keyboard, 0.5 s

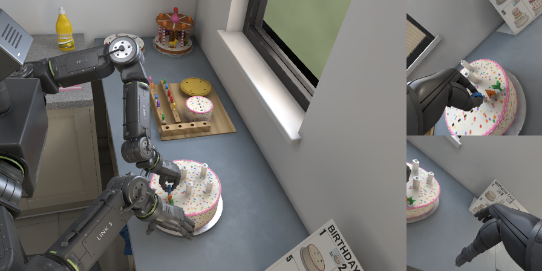R 11 777 501, 0 100 0, 99 0 16, 81, tips 13 -10 103, 18 89 104, 3 90 105, -11 90 102, -24 88 86. L 3 893 728, 2 100 -1, -96 1 -29, 0, tips 14 -30 104, 14 -47 106, 5 -37 56, -8 -34 50, -18 -34 45. Base. Camera 1909, 8 67 74, 99 -12 0

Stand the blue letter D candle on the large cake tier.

L> f15 w1 thumb -1 3 1 index -1 -3 2
